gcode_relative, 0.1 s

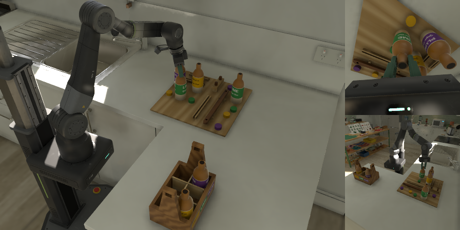R 358 499 1062, 15 8 -98, -49 87 0, 25. Camera 827 -724 1924, -29 70 -65, 92 39 0

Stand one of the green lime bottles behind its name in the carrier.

G91 G1 X0.7 Y-0.8 Z3.0 A0.0 B0.0 C0.0 S0.0
